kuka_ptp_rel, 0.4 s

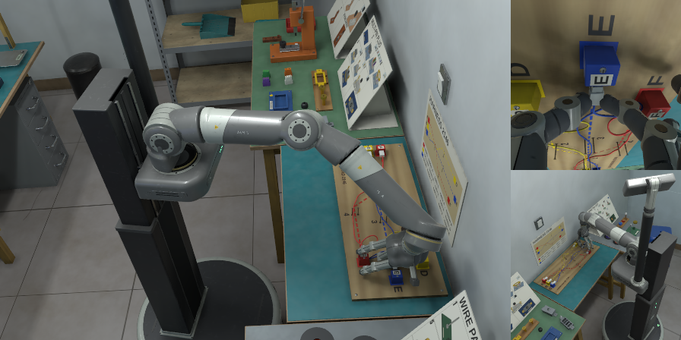R joints -1 80 -36 52 -96 -97 -18, 704 -84 846, -20 36 -91, -97 -22 12, 8, tips 0 -17 175, 30 94 176, 0 15 177, -30 98 175. Torso joints 855. Base. Camera 620 -1049 2130, -22 70 -68, 97 20 -11

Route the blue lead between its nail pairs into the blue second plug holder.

PTP_REL {A1 1.31, A2 0.78, A3 0.13, A4 -2.18, A5 -0.08, A6 -1.11, A7 0.65}
GRIP(0.0)
